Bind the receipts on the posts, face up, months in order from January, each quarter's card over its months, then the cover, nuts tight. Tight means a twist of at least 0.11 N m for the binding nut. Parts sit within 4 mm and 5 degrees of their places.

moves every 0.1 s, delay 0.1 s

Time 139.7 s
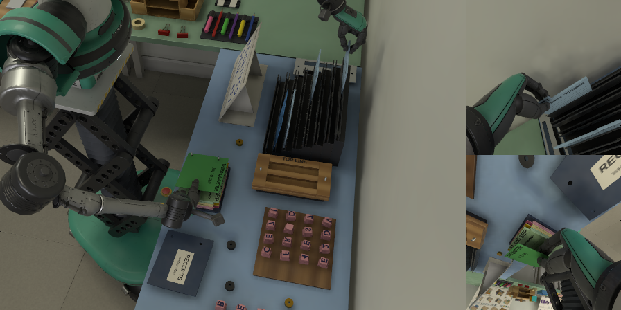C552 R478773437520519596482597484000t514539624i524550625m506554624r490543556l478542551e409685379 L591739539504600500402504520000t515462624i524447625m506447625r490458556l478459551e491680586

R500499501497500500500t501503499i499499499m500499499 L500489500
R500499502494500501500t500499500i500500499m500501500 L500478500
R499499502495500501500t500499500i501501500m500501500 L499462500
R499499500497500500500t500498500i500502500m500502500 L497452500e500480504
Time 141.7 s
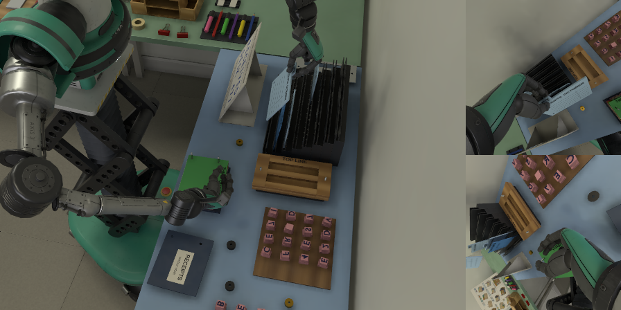C552 R499761439520508598549585482018t515530624i524563625m506564626r490540566l479539559e409691380 L540725493451587508415450515000t515461624i524447625m507447625r490457556l478459551e497672564

R521494511501498482500 L472540472501500509500
R520494511501497482500 L473538473501500509500
R517496508501498484500 L477533477501500508500
R514496506501499488500 L482525483501499506500
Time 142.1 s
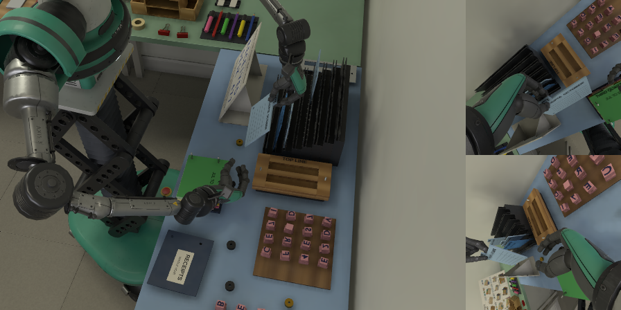C552 R508759443517503598570570486018t515530624i524563625m506564626r490540566l479539559e411699384 L529741481440580510422439514000t515461624i524447625m507447625r490457556l478459551e497680554

R508497504501500493500 L489515490
R503498503500500497500e498509503 L495506496500500501500
Re497506502
hold
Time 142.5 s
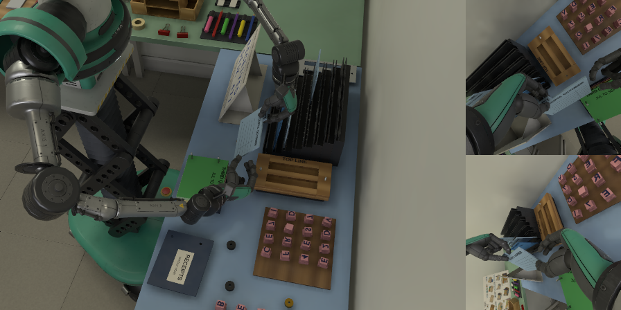C552 R511758444517501599576564487018t515530624i524563625m506564626r490540566l479539559e411703385 L525747478437577510424436513000t515461624i524447625m507447625r490457556l478459551e497683551

hold
hold
R503501513502499500500
R506501526504499501500t500502501i500499501m500497500e507515509
